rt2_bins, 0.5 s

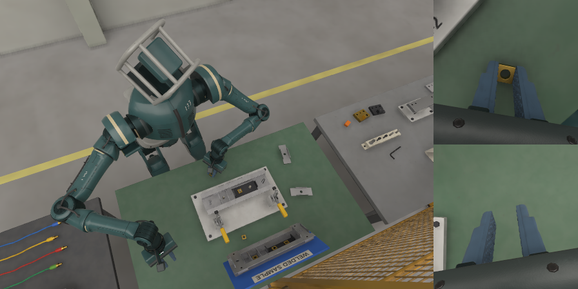R 529 -324 1017, 42 0 -91, 1 -100 1, 25. L 296 55 837, 10 -27 -96, -95 -30 -1, 18. Base. Camera 655 -239 2067, -34 30 -89, 61 79 3

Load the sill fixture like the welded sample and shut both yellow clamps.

0 128 128 128 128 128 128 197 130 127 155 128 128 116 255 128 128 128
